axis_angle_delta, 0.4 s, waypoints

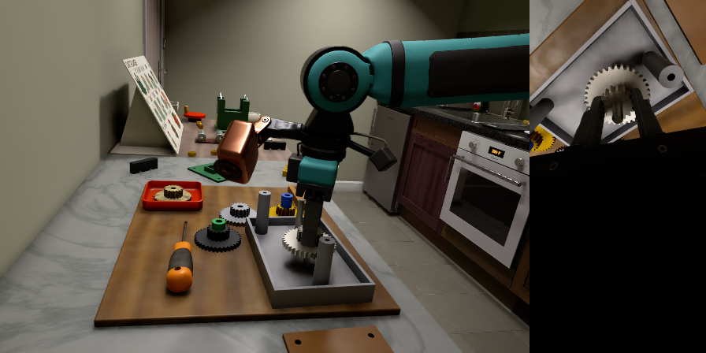R 700 0 82, 0 0 -100, 22 98 0, 34. Camera 775 509 334, 0 -95 -32, -100 -4 9

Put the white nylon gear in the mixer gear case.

position: 0.0 0.0 -3.4; rotation: -0.20 -0.97 -0.15 0.1; gripper: 0.0
